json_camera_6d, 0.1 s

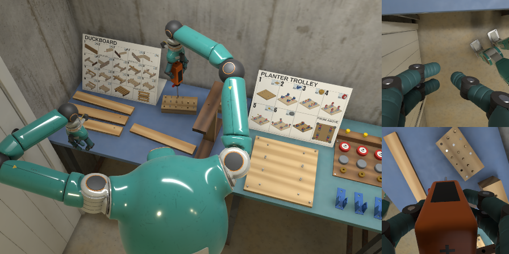R -64 -238 1603, 0 60 80, 66 -60 45, 35, tips 0 -25 144, 12 27 146, -12 27 146. L -443 82 1515, 0 57 82, 93 30 -22, 12, tips 0 15 145, 12 -14 147, -12 -14 147. Base. Camera 1483, -1 -59 -81
{"right": {"position": [-0.064, -0.238, 1.603], "rotation": [-0.748, -0.534, 0.395, 0.664, -0.599, 0.447], "gripper": 0.035, "thumb": [0.000, -0.025, 0.144], "index": [0.012, 0.027, 0.146], "middle": [-0.012, 0.027, 0.146]}, "left": {"position": [-0.443, 0.082, 1.515], "rotation": [0.371, -0.762, 0.531, 0.928, 0.302, -0.216], "gripper": 0.012, "thumb": [0.000, 0.015, 0.145], "index": [0.012, -0.014, 0.147], "middle": [-0.012, -0.014, 0.147]}, "base": [0.000, 0.000, 0.000]}

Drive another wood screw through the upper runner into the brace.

{"right": {"position": [-0.093, -0.236, 1.652], "rotation": [-0.724, -0.559, 0.404, 0.690, -0.584, 0.428], "gripper": 0.020, "thumb": [0.000, 0.010, 0.127], "index": [0.012, -0.004, 0.134], "middle": [-0.012, -0.004, 0.134]}, "left": {"position": [-0.444, 0.082, 1.514], "rotation": [0.371, -0.762, 0.530, 0.928, 0.302, -0.216], "gripper": 0.013, "thumb": [0.000, 0.016, 0.146], "index": [0.012, -0.015, 0.147], "middle": [-0.012, -0.015, 0.147]}, "base": [0.000, 0.000, 0.000]}
